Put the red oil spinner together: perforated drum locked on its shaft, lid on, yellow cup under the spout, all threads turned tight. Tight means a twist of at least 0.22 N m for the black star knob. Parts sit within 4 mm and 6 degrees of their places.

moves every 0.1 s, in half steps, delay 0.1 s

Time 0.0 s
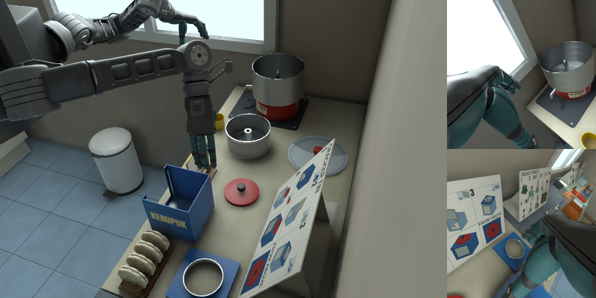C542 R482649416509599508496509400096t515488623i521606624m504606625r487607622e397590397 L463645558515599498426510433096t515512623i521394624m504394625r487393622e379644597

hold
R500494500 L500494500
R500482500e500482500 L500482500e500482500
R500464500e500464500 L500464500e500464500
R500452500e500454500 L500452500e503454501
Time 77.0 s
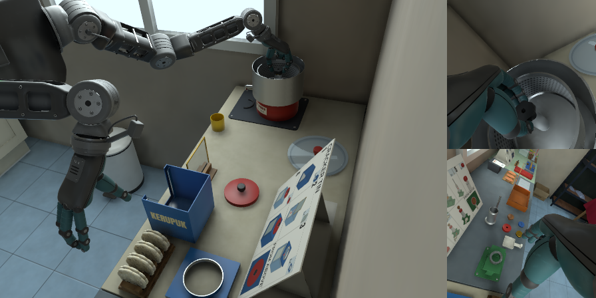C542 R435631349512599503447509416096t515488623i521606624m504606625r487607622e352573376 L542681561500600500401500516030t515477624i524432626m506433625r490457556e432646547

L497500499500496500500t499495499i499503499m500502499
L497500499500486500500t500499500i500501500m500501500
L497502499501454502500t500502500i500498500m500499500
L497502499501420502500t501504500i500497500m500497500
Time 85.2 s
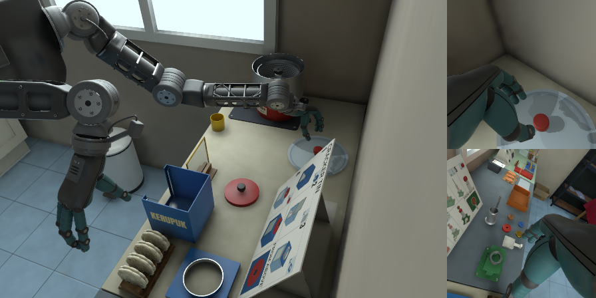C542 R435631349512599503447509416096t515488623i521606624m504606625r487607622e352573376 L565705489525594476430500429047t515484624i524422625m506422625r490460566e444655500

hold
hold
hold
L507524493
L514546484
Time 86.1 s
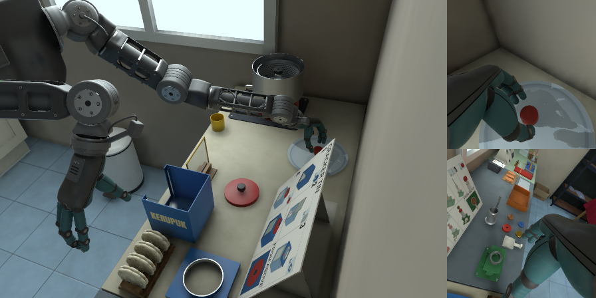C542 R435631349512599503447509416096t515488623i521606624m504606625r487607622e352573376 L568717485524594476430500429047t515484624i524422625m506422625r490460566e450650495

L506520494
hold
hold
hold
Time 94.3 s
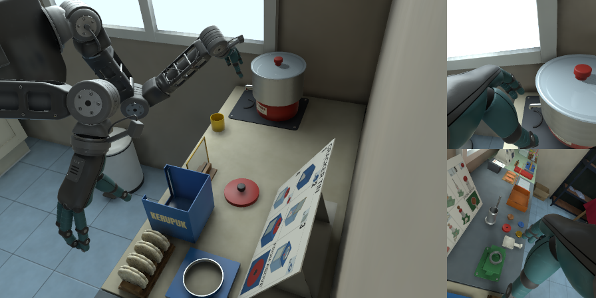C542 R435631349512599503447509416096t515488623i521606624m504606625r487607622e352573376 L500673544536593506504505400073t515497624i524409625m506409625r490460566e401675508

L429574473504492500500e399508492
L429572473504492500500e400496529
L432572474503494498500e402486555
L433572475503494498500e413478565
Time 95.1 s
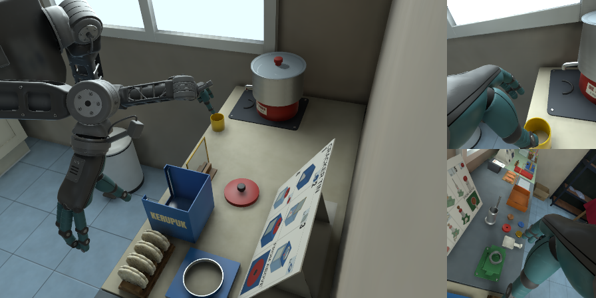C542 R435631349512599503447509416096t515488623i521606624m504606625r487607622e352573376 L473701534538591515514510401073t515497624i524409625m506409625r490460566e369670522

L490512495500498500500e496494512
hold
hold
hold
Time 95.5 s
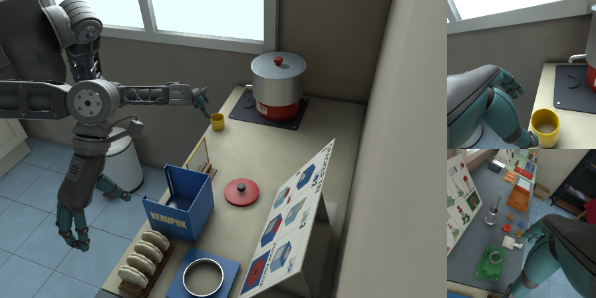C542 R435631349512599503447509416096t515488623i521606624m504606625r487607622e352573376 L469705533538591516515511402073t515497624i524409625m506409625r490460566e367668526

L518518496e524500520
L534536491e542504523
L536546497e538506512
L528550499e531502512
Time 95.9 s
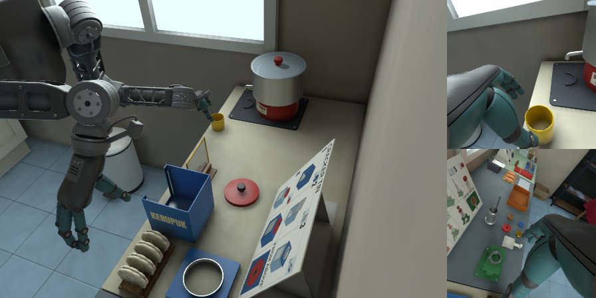C542 R435631349512599503447509416096t515488623i521606624m504606625r487607622e352573376 L473709532538591516515511402073t515497624i524409625m506409625r490460566e371669529

L519546505e529496524
L516534507e526492531
L509518504e515494521
hold
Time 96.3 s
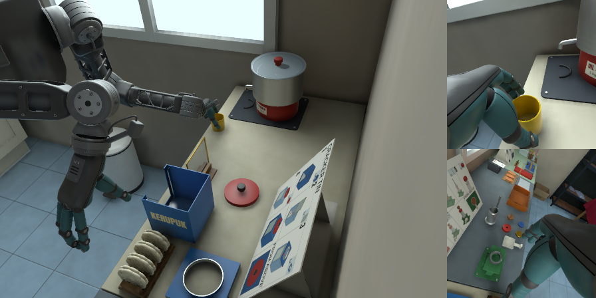C542 R435631349512599503447509416096t515488623i521606624m504606625r487607622e352573376 L477718533538591516515511402073t515497624i524409625m506409625r490460566e378668533

hold
hold
hold
hold
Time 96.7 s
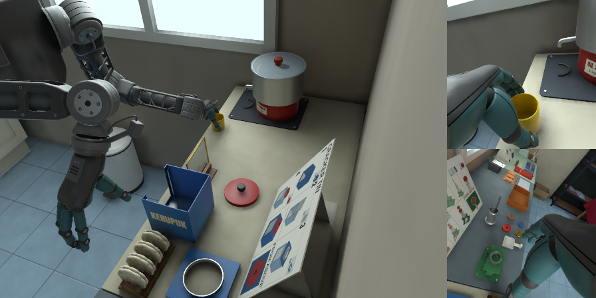C542 R435631349512599503447509416096t515488623i521606624m504606625r487607622e352573376 L478719533538591516515511402073t515497624i524409625m506409625r490460566e379668534

L499506506t500488500i500512500m500512500e501496509
L499510510e504492518
L501508509t500489500i500512500m500512500e506490522
Lt500499500i500501500m500501500e507490519
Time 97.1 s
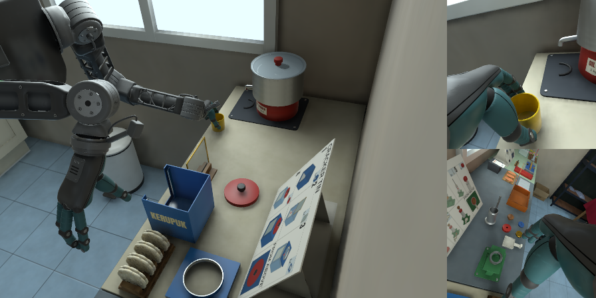C542 R435631349512599503447509416096t515488623i521606624m504606625r487607622e352573376 L478720534537591516515511402055t515488624i524419625m506418625r490460566e379667536

L500500500t500494500i499502500m500501500r500500498e508492516
Lt501488499i499504500m500503499r500500497e509492518
L500500500t501487498i499506499m500505498e509492518
Lt501486498i499510499m500508498r500500497e508492516
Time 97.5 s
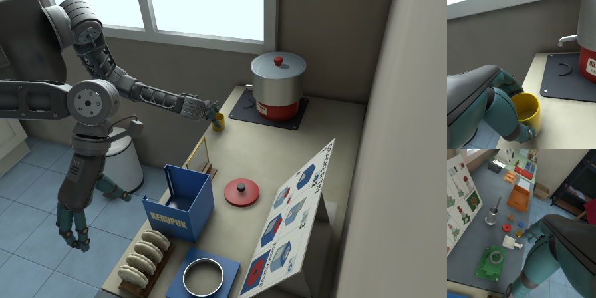C542 R435631349512599503447509416096t515488623i521606624m504606625r487607622e352573376 L478720534538591516515511402051t515486625i524420626m506420625r490460564e381665539

Lr500500497
Lt500486498
Lm500507499r500499497
L500496500i500508499
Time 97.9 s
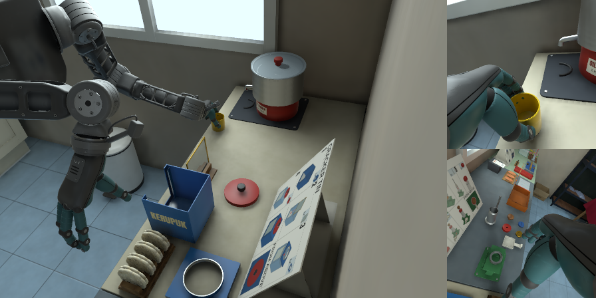C542 R435631349512599503447509416096t515488623i521606624m504606625r487607622e352573376 L478720535538591516516511402050t515486624i523421625m506422625r490460560e382664541

L504480507500502500500
L510464520500504500500t501485498r500499497
L522462547500508500500e502476534
L534470571498512501500e499476533
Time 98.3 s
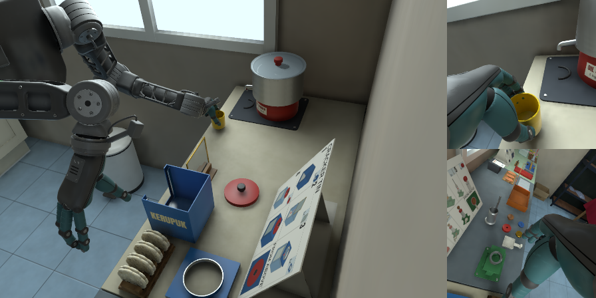C542 R435631349512599503447509416096t515488623i521606624m504606625r487607622e352573376 L478716536538591516514511402050t515486624i524421625m506422625r490458558e382663543

L542482587500516500500
L541494590500516500500
L542498591500516500500
L544500590500516500500e514468538
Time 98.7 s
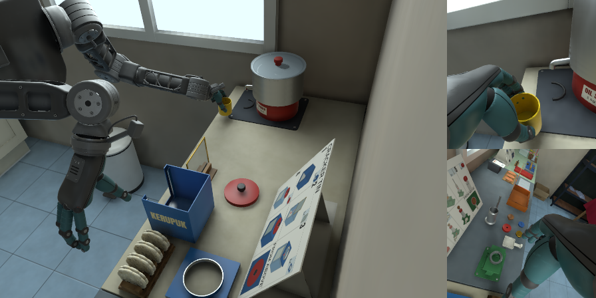C542 R435631349512599503447509416096t515488623i521606624m504606625r487607622e352573376 L487713553539592511504510401050t515486624i524421625m506422625r490458556e382658550

L542506587502516499500e518470536
L537512578502514499500e517476527
L528516560500510500500e515484517
L520514540499508498500
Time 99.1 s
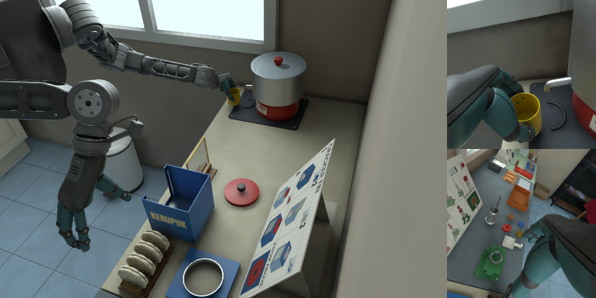C542 R435631349512599503447509416096t515488623i521606624m504606625r487607622e352573376 L495714571540592507493511401050t515486624i524421625m506422625r490458556e386652557

L510510520
hold
L500500500
L500500500
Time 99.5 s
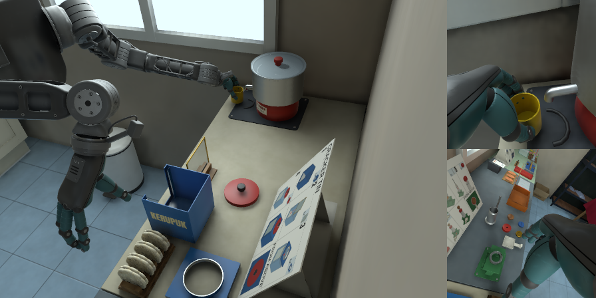C542 R435631349512599503447509416096t515488623i521606624m504606625r487607622e352573376 L498716577540591505489510401050t515486624i524421625m506422625r490458556e387651558

L502502499
L514506492
L528510485
L534510484497500499500
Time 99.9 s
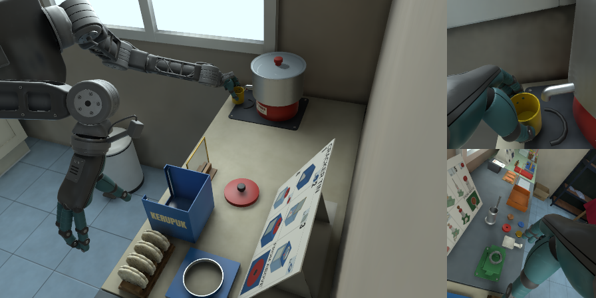C542 R435631349512599503447509416096t515488623i521606624m504606625r487607622e352573376 L500717576540591505490510401050t515486624i524421625m506422625r490458556e389652558

L531508486t502485498i499508499r500499500
L523506488
L518506491
L515506493
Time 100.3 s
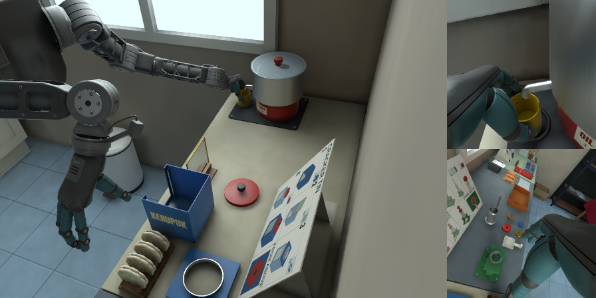C542 R435631349512599503447509416096t515488623i521606624m504606625r487607622e352573376 L506719573541591504490509401050t515486624i524421625m506422625r490457556e395654555

L511506495
hold
hold
L501504497
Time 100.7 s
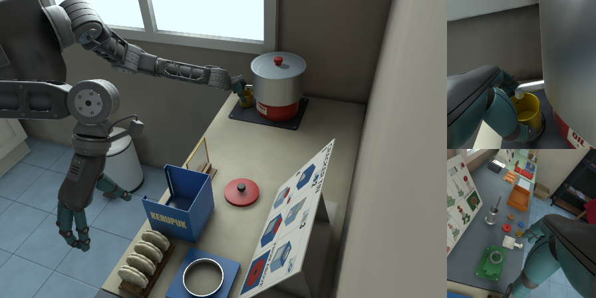C542 R435631349512599503447509416096t515488623i521606624m504606625r487607622e352573376 L508719572541591504490509401050t515486624i524421625m506422625r490457556e397655554

L501504497e502496503
hold
hold
L501504497497500499500t502489499i499507499m500505499
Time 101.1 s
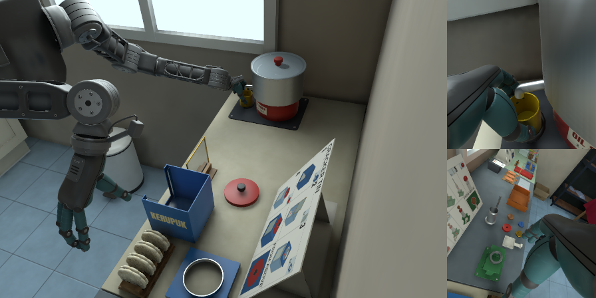C542 R435631349512599503447509416096t515488623i521606624m504606625r487607622e352573376 L508719572541591505490510401049t515486624i524421625m506422625r490457556e397654555

Lt500496500i500502500m500502500
Lt500501500i500499500m500499500
Lt500503500i500497500m500497500
Lt501505500i500495500m500495500
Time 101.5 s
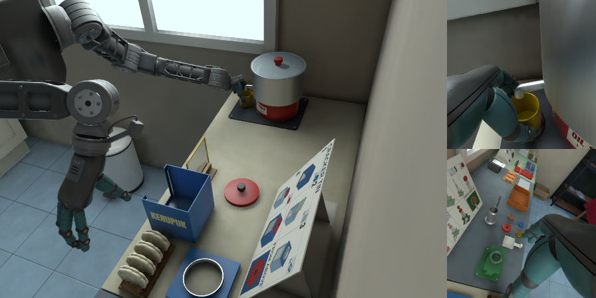C542 R435631349512599503447509416096t515488623i521606624m504606625r487607622e352573376 L508719572541591504489509401052t515487624i524419625m507420625r490457556e397654555

L499502498t501513500i500487500m500487500r500502504
Lt500510500i500490500m500488500r500501505
Lm500493500r500501505
Li499500500m500499500r500501505
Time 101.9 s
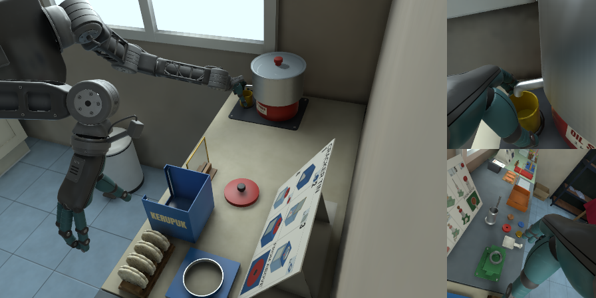C542 R435631349512599503447509416096t515488623i521606624m504606625r487607622e352573376 L508720572541591503489508401076t515498624i524407625m507407625r490458560e397654555

Lm500501500r500501505
hold
hold
hold
hold
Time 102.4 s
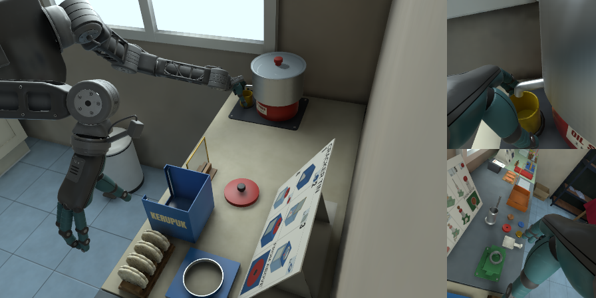C542 R435631349512599503447509416096t515488623i521606624m504606625r487607622e352573376 L508720572541591503490508401076t515499624i523408625m507407625r490459566e397654555

L500498500
hold
L496498500
L480488503
L461472505
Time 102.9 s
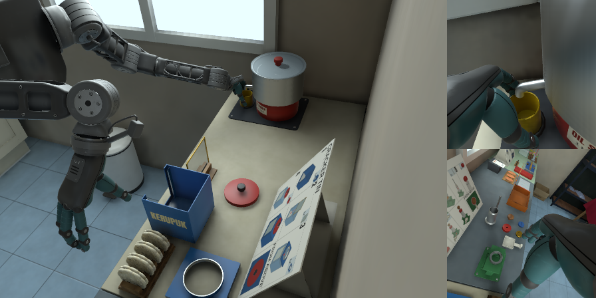C542 R435631349512599503447509416096t515488623i521606624m504606625r487607622e352573376 L507719572541591503490508401076t515499624i523408625m507407625r490459566e397654555

L447450509
L440432509e435470528
L440422509e433468525
L442424510e433488501
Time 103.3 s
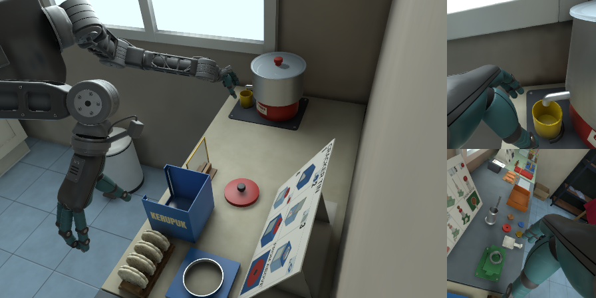C542 R435631349512599503447509416096t515488623i521606624m504606625r487607622e352573376 L496708574541591503490508401076t515499624i523408625m507407625r490459566e386650559

L454440505501500502500e445498491
L467460504
L486478504
hold
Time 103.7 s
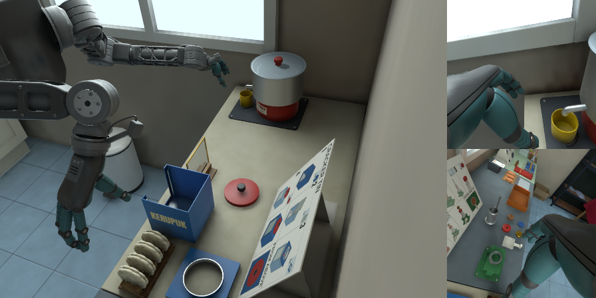C542 R435631349512599503447509416096t515488623i521606624m504606625r487607622e352573376 L487696575541591504490509401076t515499624i523408625m507407625r490459566e374648559

L499500498
hold
L500500500
hold
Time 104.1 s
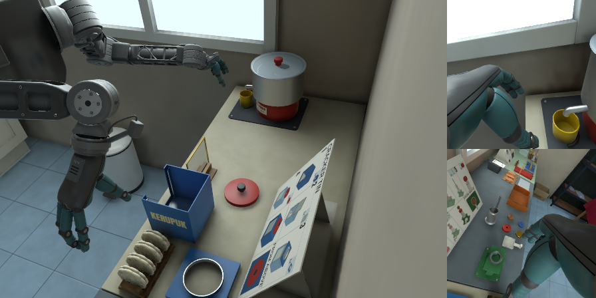C542 R435631349512599503447509416096t515488623i521606624m504606625r487607622e352573376 L487696575540591504490509401076t515499624i523408625m507407625r490459566e373647559

hold
hold
hold
hold
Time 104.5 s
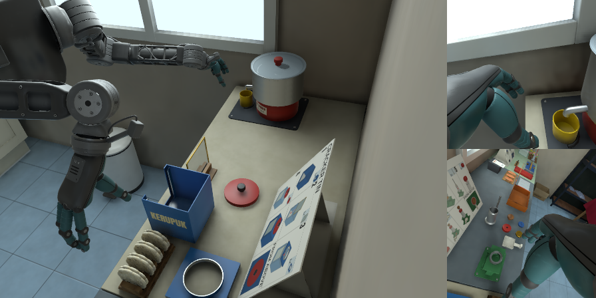C542 R435631349512599503447509416096t515488623i521606624m504606625r487607622e352573376 L487696575540591504490509401076t515499624i523408625m507407625r490459566e373647560

hold
hold
hold
hold
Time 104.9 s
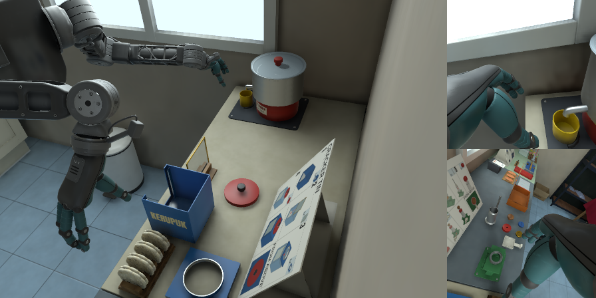C542 R435631349512599503447509416096t515488623i521606624m504606625r487607622e352573376 L487696575540591504490509401076t515499624i523408625m507407625r490459566e373647560

done
